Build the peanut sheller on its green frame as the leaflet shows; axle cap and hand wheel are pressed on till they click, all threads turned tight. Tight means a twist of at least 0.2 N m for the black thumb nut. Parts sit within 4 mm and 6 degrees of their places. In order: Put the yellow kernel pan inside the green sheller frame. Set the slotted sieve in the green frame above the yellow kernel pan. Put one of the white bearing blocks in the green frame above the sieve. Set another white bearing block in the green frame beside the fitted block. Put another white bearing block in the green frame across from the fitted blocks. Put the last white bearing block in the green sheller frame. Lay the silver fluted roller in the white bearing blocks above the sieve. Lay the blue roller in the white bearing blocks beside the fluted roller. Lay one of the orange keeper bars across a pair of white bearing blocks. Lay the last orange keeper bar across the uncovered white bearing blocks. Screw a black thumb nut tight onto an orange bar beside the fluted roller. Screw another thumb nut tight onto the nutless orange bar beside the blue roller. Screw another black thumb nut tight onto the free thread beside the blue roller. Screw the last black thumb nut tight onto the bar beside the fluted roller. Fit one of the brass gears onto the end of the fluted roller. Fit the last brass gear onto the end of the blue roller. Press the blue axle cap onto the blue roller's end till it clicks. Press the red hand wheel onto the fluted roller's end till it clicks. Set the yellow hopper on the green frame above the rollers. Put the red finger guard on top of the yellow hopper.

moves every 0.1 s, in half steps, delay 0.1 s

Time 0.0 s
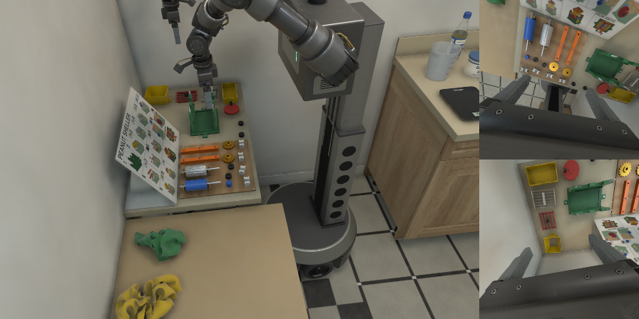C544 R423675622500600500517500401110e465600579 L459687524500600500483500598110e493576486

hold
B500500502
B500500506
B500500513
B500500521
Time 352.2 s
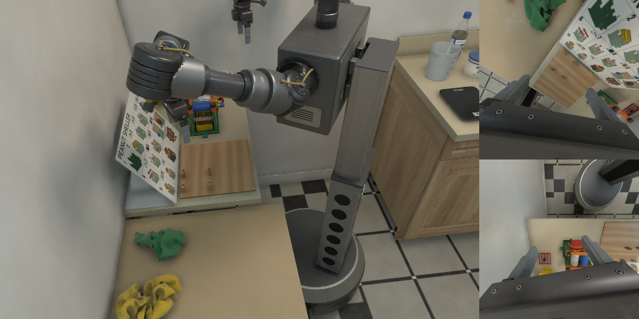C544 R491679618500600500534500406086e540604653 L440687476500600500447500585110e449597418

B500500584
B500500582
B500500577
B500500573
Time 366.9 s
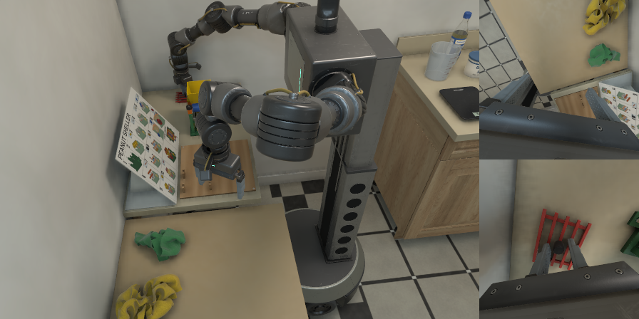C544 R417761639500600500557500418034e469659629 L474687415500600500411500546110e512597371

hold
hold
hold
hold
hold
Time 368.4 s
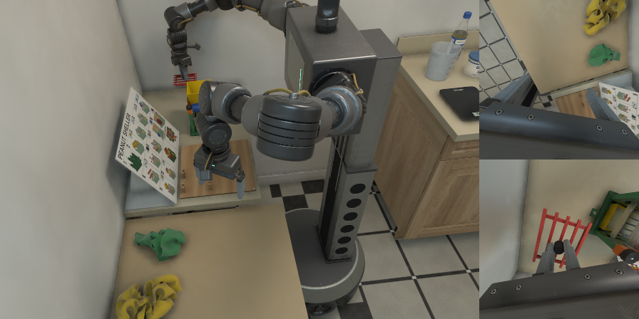C544 R421732633500600500557500418018e477639639 L475687415500600500411500546110e512597371

R525376448e517412501
R534386431e516412495
R545420411e512434493
R552452392e505450488
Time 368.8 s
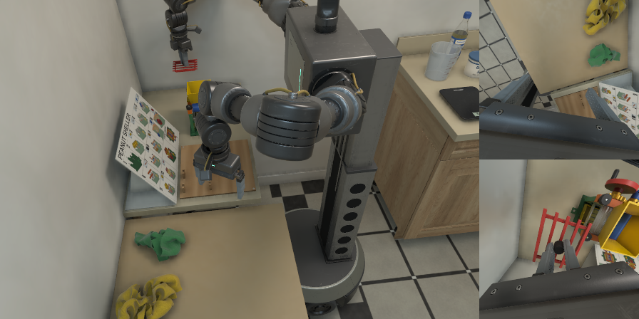C544 R426705620499600500557500418018e481623641 L474687415500600500411500546110e512597371

R559488384e492472482
R557508385e482486478
R550522396
R542526414
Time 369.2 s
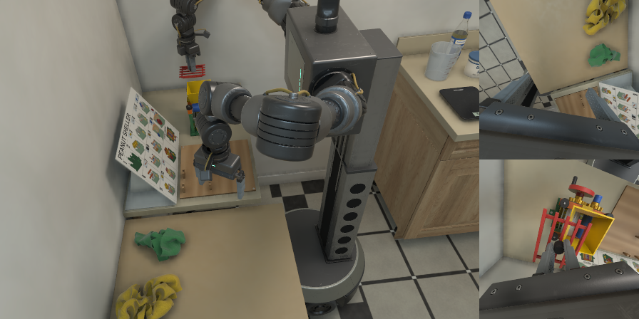C544 R436703601500600501557501418018e480616638 L474687415500600500411500546110e512597371

R530530440
R519530461
R508520482
R503508493
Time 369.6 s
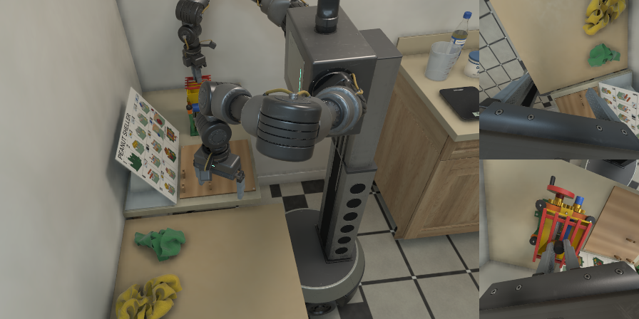C544 R443709587500600500557500418018e475618634 L474687415500600500411500546110e512597371

R502502499
hold
hold
R500508500501498502500
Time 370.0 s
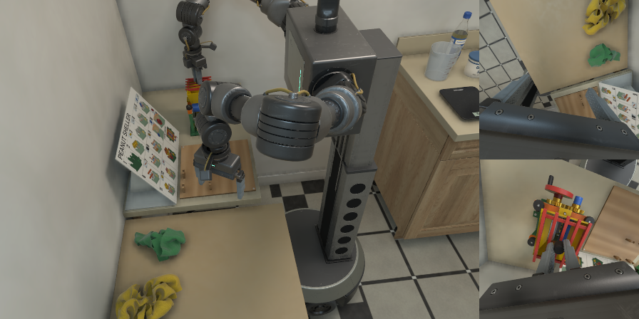C544 R443709587500600500557500418018e475618633 L474687415500600500411500546110e512597371

R500516500
R500520500
R500518500
R500512500
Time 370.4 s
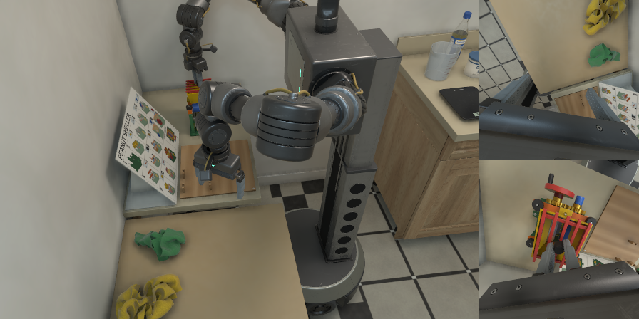C544 R443713586500600500558500419018e474620633 L474687415500600500411500546110e512597371

hold
hold
R500500500500500500512
hold
hold
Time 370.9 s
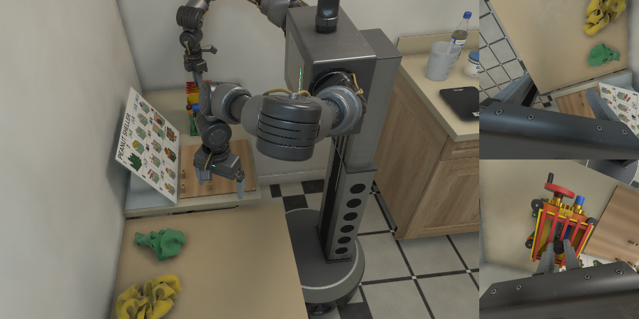C544 R443713586500600500558500419018e474621633 L474687415500600500411500546110e512597371

hold
hold
hold
R500474496501500502520
R496444489
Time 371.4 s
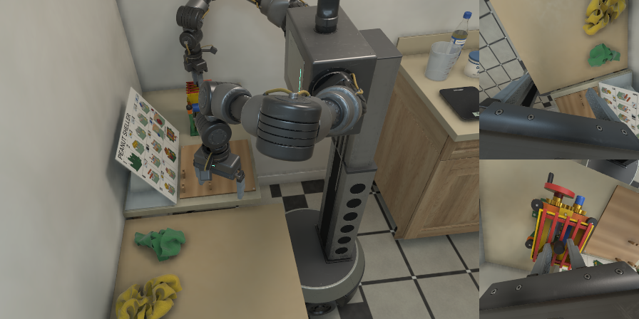C544 R443713586500600500558500419037e474621633 L474687415500600500411500546110e512597371

R485416467500500500500e496442470
R474410441e485424444
R461428414e469428416
R453456398e456452403
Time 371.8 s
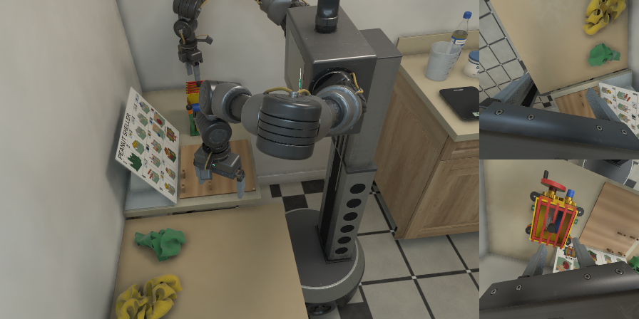C544 R440697578499600500558500419050e473611628 L475687416500600500411500546110e512597371

R453480398
R461494414
R468500435
R480502454
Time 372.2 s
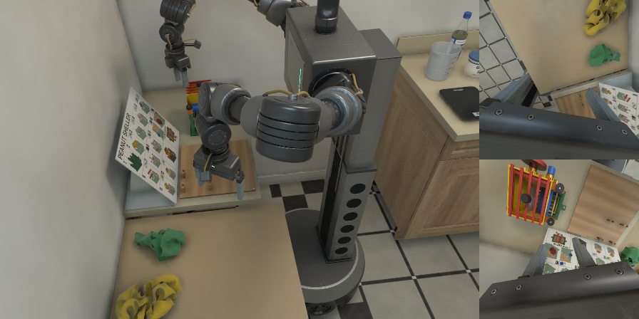C544 R431693559500600501558501419050e464604609 L474687415500600500411500546110e512597371

R489500474
hold
hold
hold
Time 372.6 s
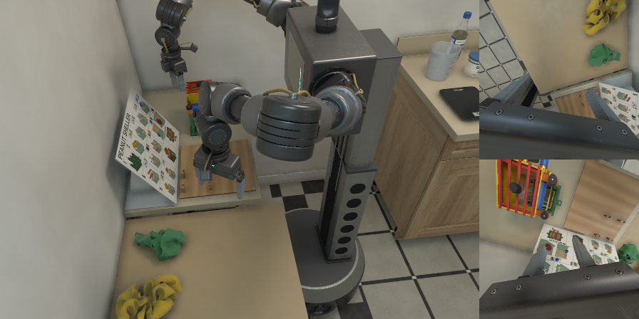C544 R429693554500600500558500419050e462605603 L474687415500600500411500546110e512597371

hold
hold
R501500502
hold
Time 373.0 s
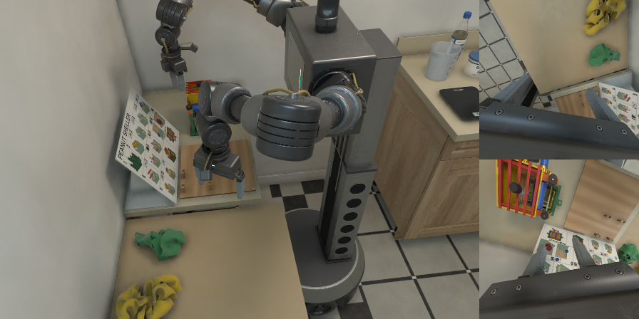C544 R429694555500600500558500419050e462605603 L474687415500600500411500546110e512597371

hold
hold
hold
hold
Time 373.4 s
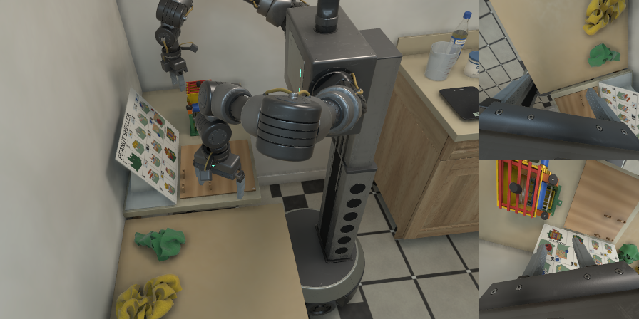C544 R429694555500600500558500419050e462605603 L474687415500600500411500546110e512597371

hold
hold
hold
hold
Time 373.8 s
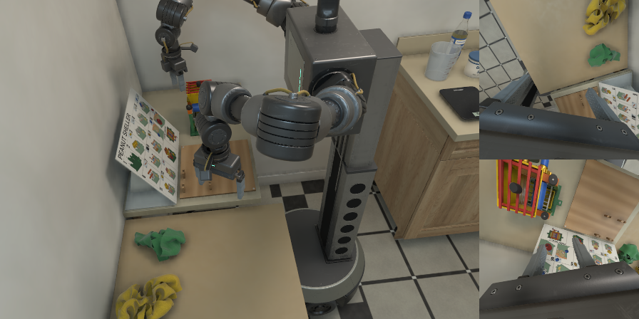C544 R429694555500600500558500419050e462605603 L474687415500600500411500546110e512597371

done
